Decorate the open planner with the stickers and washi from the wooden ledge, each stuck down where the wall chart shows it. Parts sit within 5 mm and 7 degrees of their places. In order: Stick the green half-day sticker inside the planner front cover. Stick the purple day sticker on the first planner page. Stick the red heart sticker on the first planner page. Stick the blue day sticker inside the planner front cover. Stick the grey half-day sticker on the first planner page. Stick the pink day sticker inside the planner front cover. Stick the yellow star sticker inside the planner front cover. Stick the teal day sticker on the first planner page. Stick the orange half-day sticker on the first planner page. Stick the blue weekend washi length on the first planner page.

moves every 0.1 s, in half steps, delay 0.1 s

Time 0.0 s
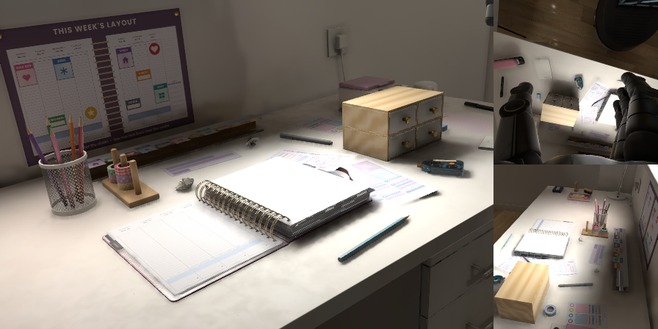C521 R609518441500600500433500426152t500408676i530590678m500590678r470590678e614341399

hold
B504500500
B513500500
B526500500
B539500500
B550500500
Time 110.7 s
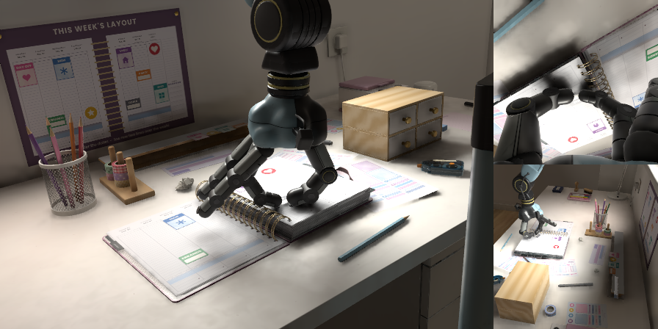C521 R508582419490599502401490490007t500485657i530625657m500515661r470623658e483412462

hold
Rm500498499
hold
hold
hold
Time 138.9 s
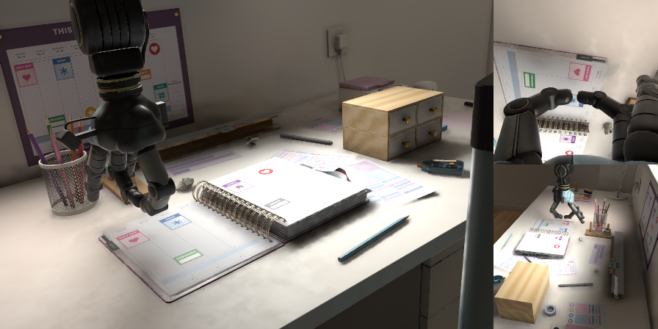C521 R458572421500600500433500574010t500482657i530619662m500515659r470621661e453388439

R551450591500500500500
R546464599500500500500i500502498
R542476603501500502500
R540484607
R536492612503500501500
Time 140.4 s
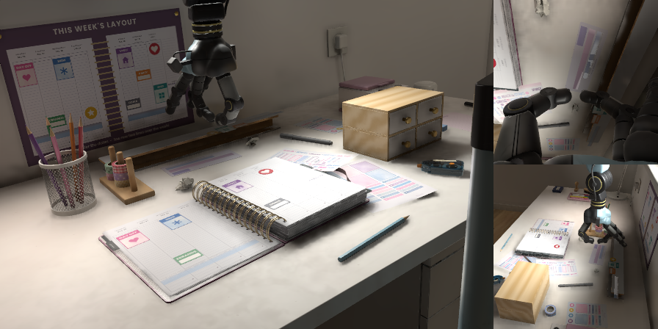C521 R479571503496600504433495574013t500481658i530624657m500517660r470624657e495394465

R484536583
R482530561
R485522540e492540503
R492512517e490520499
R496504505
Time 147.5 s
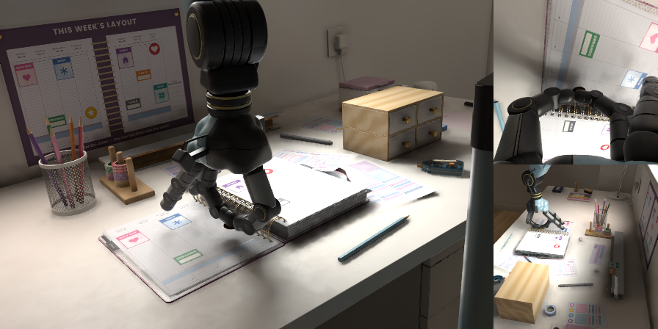C521 R489584408494600506427491568000t500486658i530618663m500507660r470620661e475415458

R502500499i500502498
hold
R500500500i500499500
Ri500498501
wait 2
R496508498500484500500
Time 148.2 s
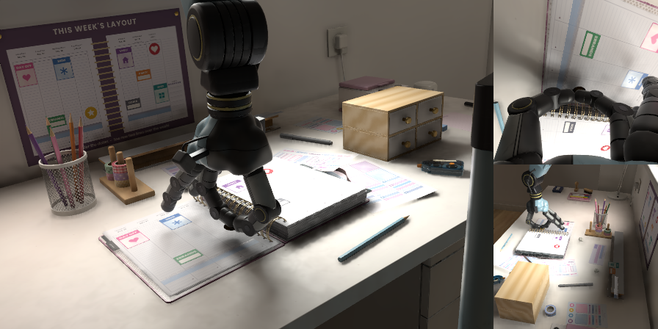C521 R489584408494600506427491568000t500486658i530617662m500507660r470620661e475415459

R495516496500470500500
R495516496500476500500t500500499i500502499m500501500r500501499
R499510498t500498500i500505496m500505500r500503497
R498504501t500497500i500507495m500507500r500504496
R497502502499500498500
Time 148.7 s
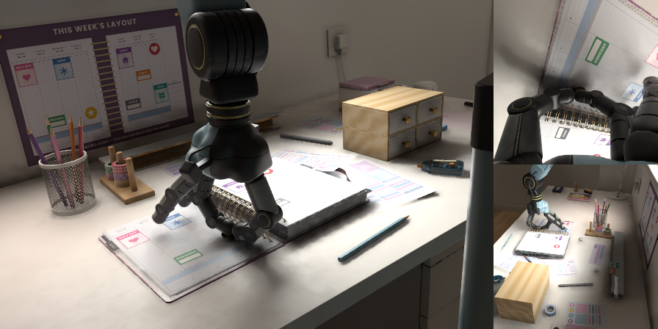C521 R488587407493600505418491556002t500485658i530622659m500511660r470620661e470418456

R495502503495500492500t500497500m500504500
R494502506492500488500t500499500
R493500504494500490500
hold
hold
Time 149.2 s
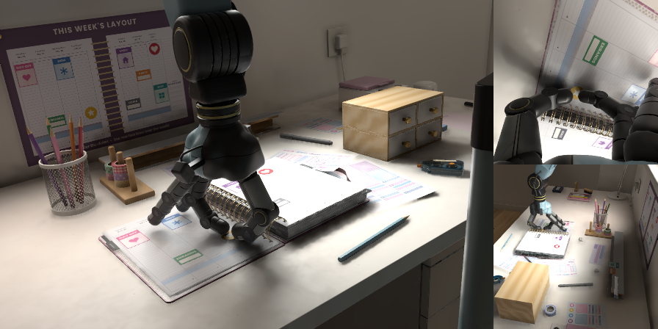C521 R487588408500600500417499556008t500483658i530625657m500514660r470620661e465414453

hold
hold
R503500501499504498500
hold
R503502501
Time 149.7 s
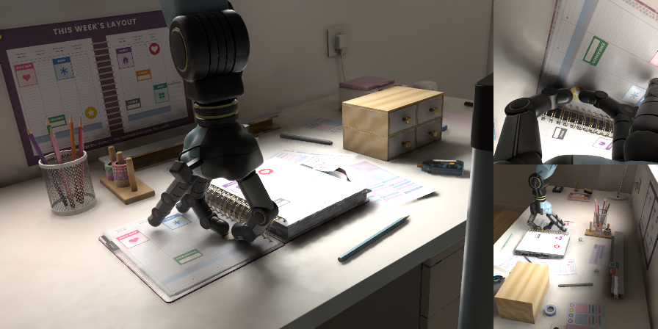C521 R487588408500600500418500558008t500483658i530625657m500515660r470620661e465414453

R500506500499502498500
R500508500
R500508500r500507494
Rr500507493
Rm500500501
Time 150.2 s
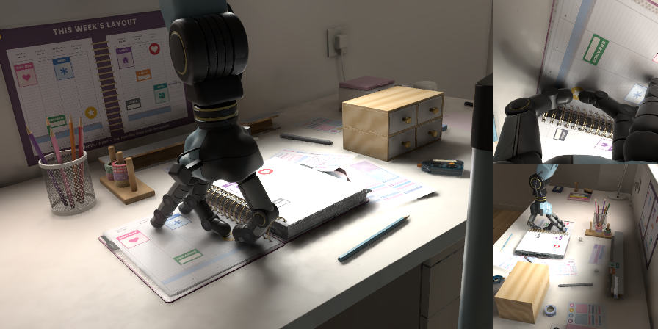C521 R487589408501600500419501558008t500483657i530625657m500515659r470622659e465415453

Rr500503497
Rr500502498
Rr500502498
Rm500501502
Rt500497501m500503502
Rt500493501m500507502r500503497
Rt500492501m500508502
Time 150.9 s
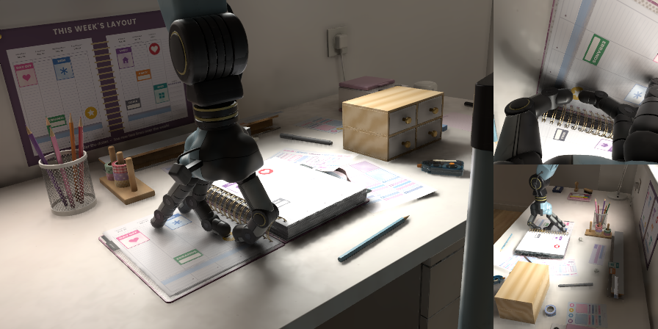C521 R487589408501600500419501558011t500481657i530625657m500515659r470622659e465415452

Rt500492501m500509502r500504496
Rt500494502m500508503
Rt500495502m500507503r500504495
R502502499m500507503r500504495
R503504498r500505494
R505504497t500497502r500504495
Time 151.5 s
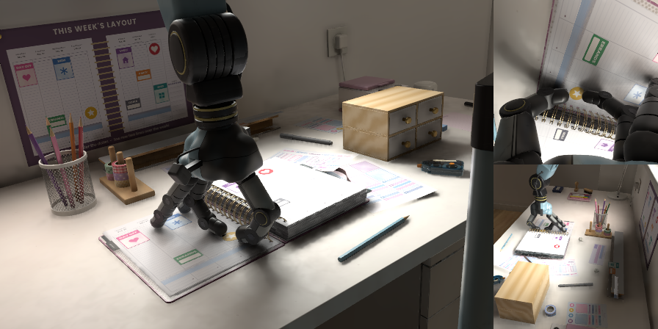C521 R487589408501600500419501559022t500476658i530625657m500522660r470622659e464415452

R507504496t500499501m500503502r500503497
Rt500503499i500498502m500496499r500501499
Rt500506498i500494505m500491497r500497502
R504504500t500507498i500493506m500489496r500493506
R504496500t500505498i500492506r500491507
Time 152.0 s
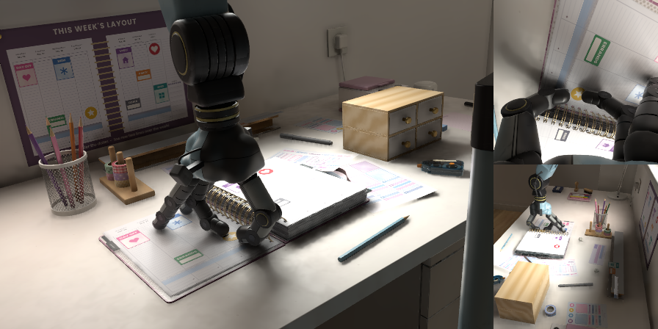C521 R488589407501600500419500559012t500480656i530622660m500516657r470620661e465415453

R505492497498498501500t500497502i500503497m500504503r500505496
R503494498
R502496499500500500500i500507494r500509492
Rm500503501r500504497
Rt500497500i500501499
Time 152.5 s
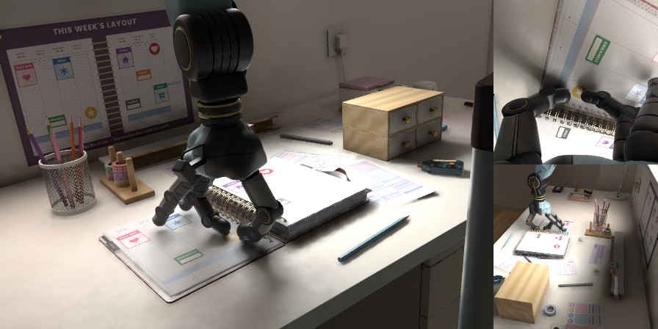C521 R488587407500600500419500558017t500479658i530625657m500519660r470624658e466414453

Rt500498500r500501499
hold
R498500501t500498501
R491500508502500503500e513498509
R482500516504500507500t500498501
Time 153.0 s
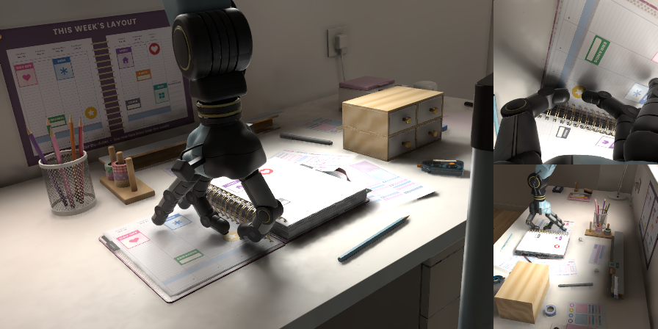C521 R487587408500600501419499558019t500477658i530625657m500520660r470625657e466414454

R478500521505500508500t500499500
R479502518505500508500t500501500
R485508510
R493512504
R498510501
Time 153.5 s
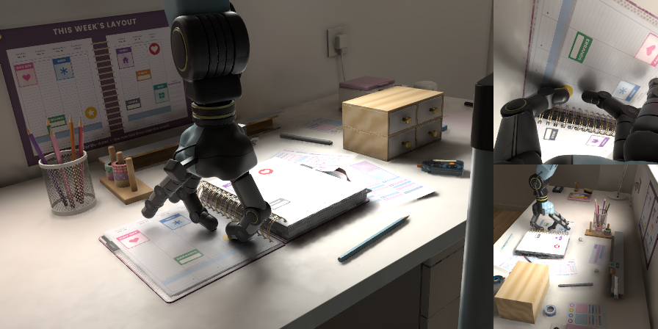C521 R483588411495600504419494558019t500478657i530625657m500520660r470625657e469415455

hold
hold
R499484506
R498462515t500499502m500501500
R500444538501504502500t500499501
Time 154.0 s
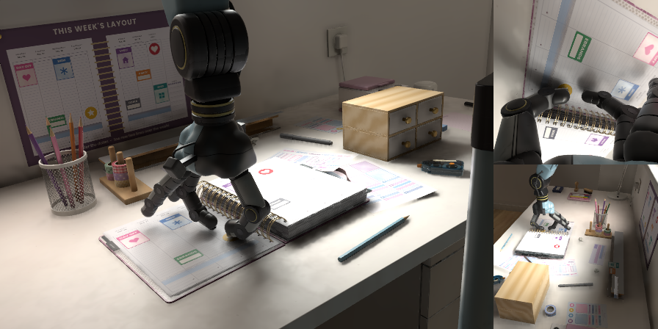C521 R483585413495600504419493558019t500478658i530625657m500520660r470625657e469411455

R502438563500508500500t500499500
R502446584500510500500
R500458597500510500500
R500470604500510500500
R502476608500508500500
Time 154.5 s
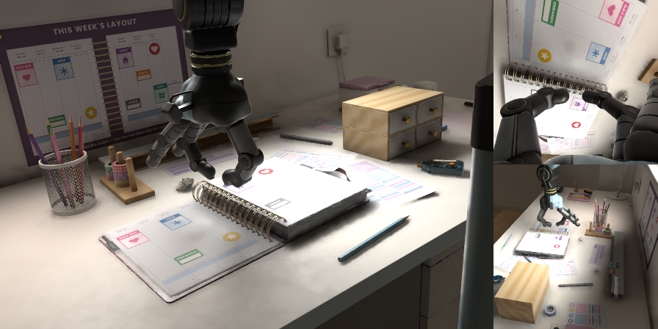C521 R483572434495600505424493565021t500477658i530625657m500521660r470625657e480391458

R502484608500508500500
R501488609500510500500
R501494609500510500500
R500496612500510500500
R501500609500510500500
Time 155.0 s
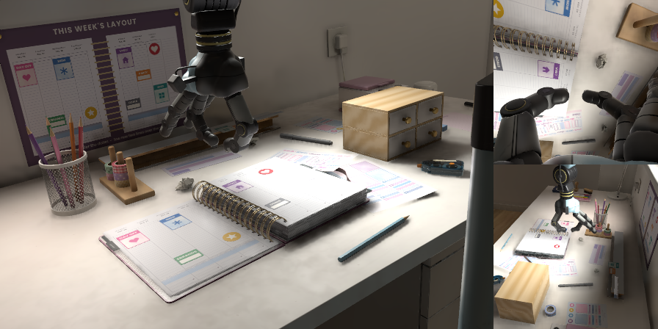C521 R483570463495600505430493571021t500477658i530625657m500521660r470625657e490385461

R501502609500510500500
R501506609501510502500
R501508609501510502500
R502510608503508501500
R502512608502508499500
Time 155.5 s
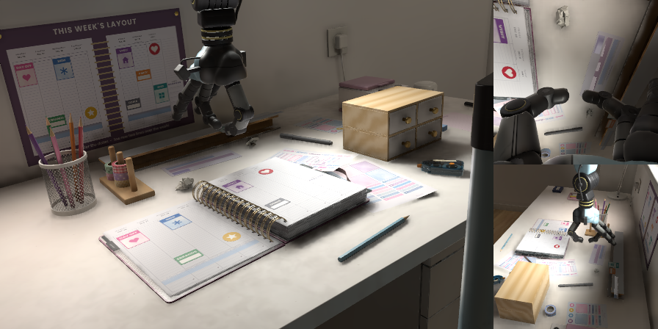C521 R483571492496600505436493577021t500477658i530625657m500521660r470625657e497390464

R500514607500510500500
R501518606501510502500
R500522597503508501500
R500522585503508501500
R499520565
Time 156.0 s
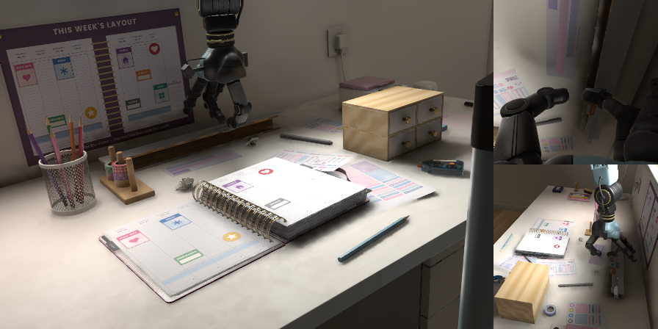C521 R483576518496600505443494582021t500477658i530625657m500521660r470625657e500403468

R501516547
R501510523
hold
R500500500
hold
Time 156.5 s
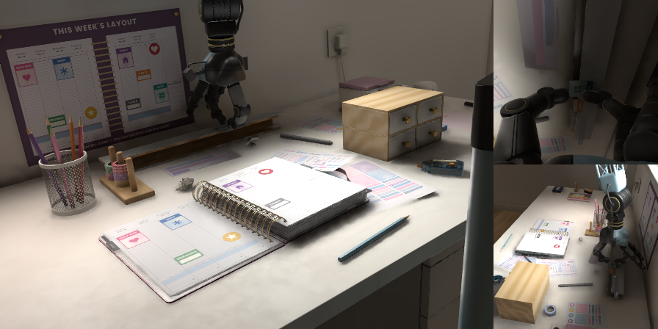C521 R483579525496600506443493582021t500477658i530625657m500521660r470625657e500407468

R500500500500502500500
hold
hold
hold
R502510499
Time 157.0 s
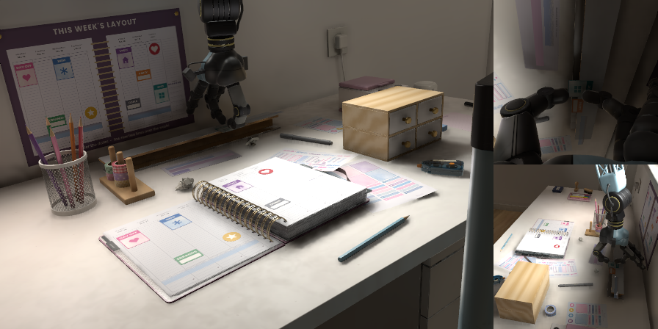C521 R483579525496600506444493583021t500477658i530625657m500521660r470625657e500407468

R500518500
R500520500
R500512500
R502506499
hold
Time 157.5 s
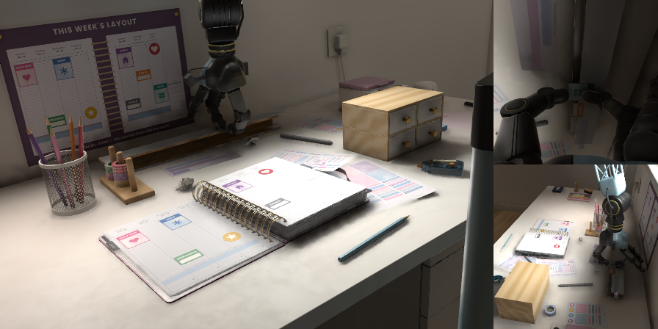C521 R483582525496600506444493582021t500477658i530625657m500521659r470625657e500411469

hold
Rt500504500m500497501
Rt500506500m500496501
hold
Rm500496501
R499504498t500500499i500498502m500498500r500498502
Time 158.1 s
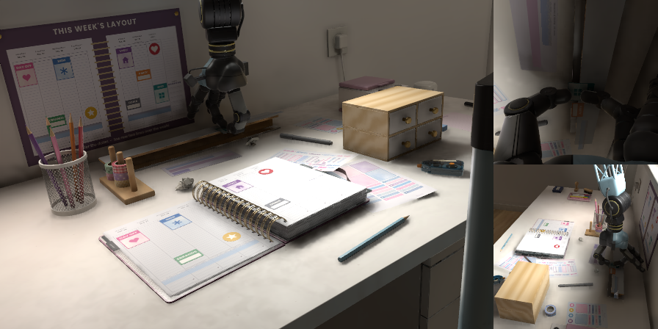C521 R483582525496600506444493583012t500481659i530625657m500517659r470625657e500411469

Rt500501499i500495505m500498500r500495504
Ri500493506r500494505
Rt500502499i500493506r500495504
R500502500r500493505
Ri500495504r500493505
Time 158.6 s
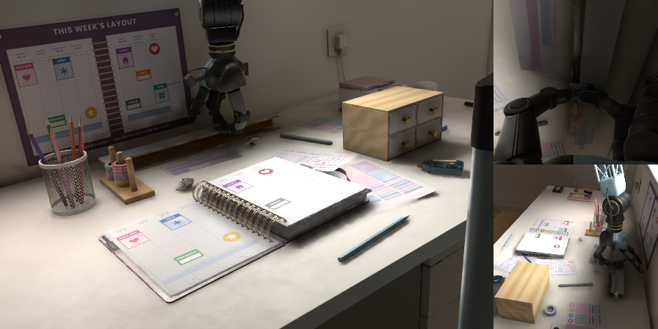C521 R483582525496600506444493583011t500481658i530617663m500516658r470618662e500411469

R500502500499502498500r500493505
R500502500496502498500e483508496
R498502501492500495500
R498502501492500495500
R498500501495500496500
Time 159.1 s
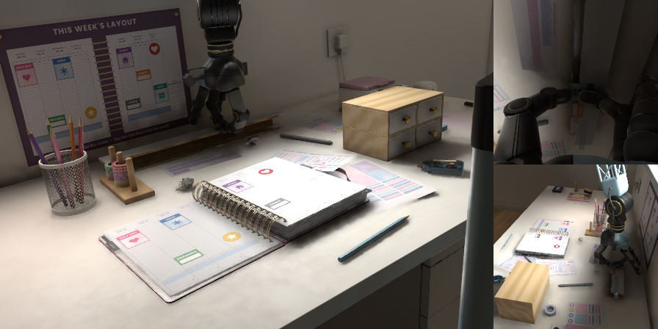C521 R483582525498600502444497583011t500481658i530614666m500515658r470611667e497413468

hold
hold
R500498500
R500492500
R498488501
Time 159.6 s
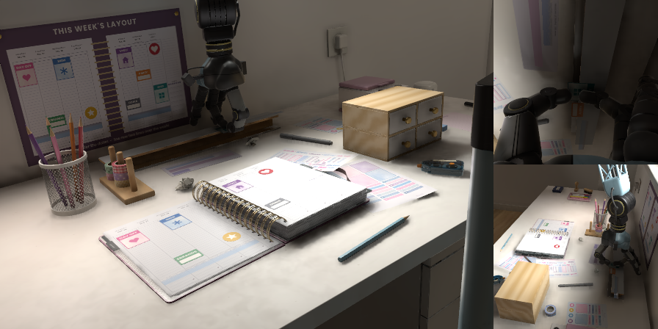C521 R483582525499600501444499583010t500481658i530614666m500515659r470611667e496412468

R498480501t500502499m500499500r500499501
R499476498
R499478498
Rt500500501i500510492m500500501r500514489
Rr500513489
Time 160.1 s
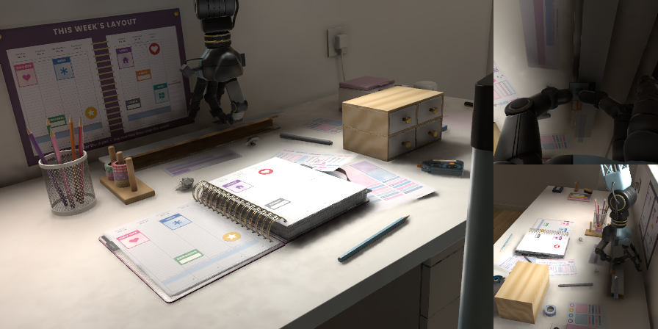C521 R483577525499600501444499583008t500483657i530615665m500514659r470613667e496408467

Ri500509492r500512490
Ri500504496
Ri500502498
R506496487
R515494467i500503497
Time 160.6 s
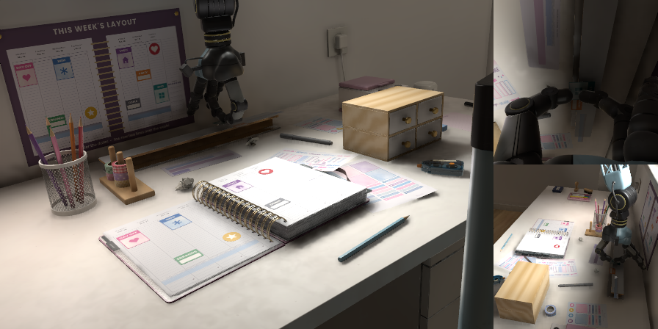C521 R484577524499600501444499583009t500483658i530621660m500515660r470624657e496407467

R524492442t500500499i500505496
R526494436
R516496461
Ri500503497
R499500503497498499500
